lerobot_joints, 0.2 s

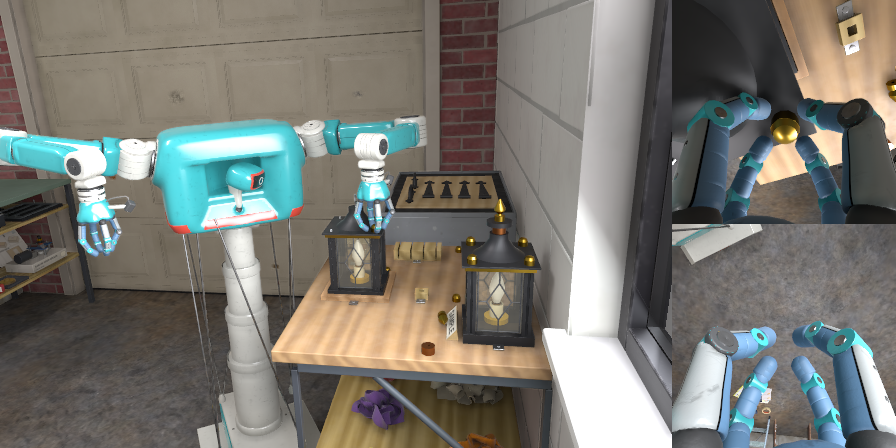R joints 70 100 -65 132 -78 82 -64, 317 -377 226, 0 0 -100, 40 -92 0, 22, tips 0 -18 123, 18 0 124, 0 18 124, -17 0 123. L joints 73 70 -64 108 -86 91 134, 439 301 208, -1 1 -100, 17 98 1, 32, tips 0 23 123, 23 0 123, 0 -23 123, -23 0 123. Torso joints 525. Base. Camera 1685 -244 645, -90 32 -30, 35 94 -6
{"right_j1.pos": 69.9, "right_j2.pos": 100.0, "right_j3.pos": -65.4, "right_j4.pos": 132.5, "right_j5.pos": -77.7, "right_j6.pos": 81.6, "right_j7.pos": -64.4, "right_grip.pos": 18, "right_thumb_x.pos": 0.0, "right_thumb_y.pos": -17.8, "right_thumb_z.pos": 123.2, "right_index_x.pos": 18.3, "right_index_y.pos": 0.0, "right_index_z.pos": 123.5, "right_middle_x.pos": 0.0, "right_middle_y.pos": 18.0, "right_middle_z.pos": 123.6, "right_ring_x.pos": -17.4, "right_ring_y.pos": 0.0, "right_ring_z.pos": 123.1, "left_j1.pos": 73.0, "left_j2.pos": 69.9, "left_j3.pos": -64.0, "left_j4.pos": 108.2, "left_j5.pos": -86.1, "left_j6.pos": 91.2, "left_j7.pos": 133.8, "left_grip.pos": 26, "left_thumb_x.pos": 0.0, "left_thumb_y.pos": 23.2, "left_thumb_z.pos": 123.0, "left_index_x.pos": 22.9, "left_index_y.pos": 0.0, "left_index_z.pos": 123.2, "left_middle_x.pos": 0.0, "left_middle_y.pos": -22.7, "left_middle_z.pos": 122.8, "left_ring_x.pos": -22.9, "left_ring_y.pos": 0.0, "left_ring_z.pos": 122.8, "t1.pos": 524.8, "forward.pos": 0.0, "left.pos": 0.0, "turn_left.pos": 0.0}

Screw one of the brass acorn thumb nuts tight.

{"right_j1.pos": 69.9, "right_j2.pos": 100.0, "right_j3.pos": -65.4, "right_j4.pos": 132.4, "right_j5.pos": -77.7, "right_j6.pos": 81.6, "right_j7.pos": -64.4, "right_grip.pos": 18, "right_thumb_x.pos": 0.0, "right_thumb_y.pos": -18.4, "right_thumb_z.pos": 122.6, "right_index_x.pos": 18.2, "right_index_y.pos": 0.0, "right_index_z.pos": 123.6, "right_middle_x.pos": 0.0, "right_middle_y.pos": 17.9, "right_middle_z.pos": 123.7, "right_ring_x.pos": -17.8, "right_ring_y.pos": 0.0, "right_ring_z.pos": 123.2, "left_j1.pos": 72.9, "left_j2.pos": 70.0, "left_j3.pos": -64.0, "left_j4.pos": 108.2, "left_j5.pos": -86.1, "left_j6.pos": 90.7, "left_j7.pos": 159.1, "left_grip.pos": 26, "left_thumb_x.pos": 0.0, "left_thumb_y.pos": 23.3, "left_thumb_z.pos": 123.0, "left_index_x.pos": 23.0, "left_index_y.pos": 0.0, "left_index_z.pos": 123.1, "left_middle_x.pos": 0.0, "left_middle_y.pos": -22.6, "left_middle_z.pos": 122.7, "left_ring_x.pos": -23.3, "left_ring_y.pos": 0.0, "left_ring_z.pos": 122.9, "t1.pos": 524.8, "forward.pos": 0.1, "left.pos": 0.0, "turn_left.pos": 0.0}
